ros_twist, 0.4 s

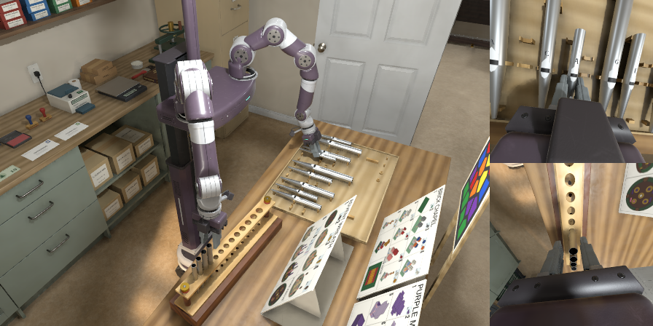R 357 -535 236, 1 -8 -100, 100 4 0, 34. L 423 284 56, 44 -1 -90, -1 -100 1, 18. Base. Camera 810 -1109 1147, -38 67 -63, 87 49 0

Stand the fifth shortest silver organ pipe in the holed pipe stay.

right_twist: {linear: {x: 0.000, y: 0.206, z: 0.062}, angular: {x: 0.16, y: 0.06, z: -0.43}}
right_gripper: {position: 0.043}
left_twist: {linear: {x: -0.002, y: -0.184, z: 0.131}, angular: {x: -0.32, y: -0.51, z: -0.54}}
left_gripper: {position: 0.011}
cmd_vel: {linear: {x: 0.000, y: 0.000}, angular: {z: 0.000}}
